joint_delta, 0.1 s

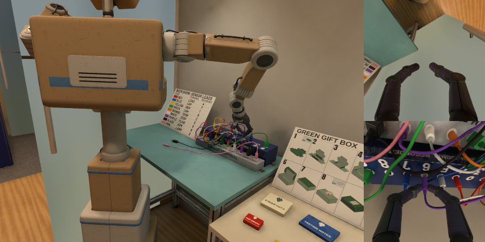R joints 77 100 -127 113 -11 -38 35, 256 -617 967, 44 -37 -82, 69 73 4, 7, tips 0 -12 146, 0 12 147. L joints 120 17 -115 135 -72 -5 129, 341 199 1130, 33 10 -94, -27 96 1, 20, tips 0 18 146, 0 -18 147. Torso joints 667. Base. Camera -833 -297 1352, 96 2 -29, 3 -100 3

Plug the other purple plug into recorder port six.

R457493530494518509503493t500509496i500486494 L501500500500500501499501t500501500i500500499 B500500500
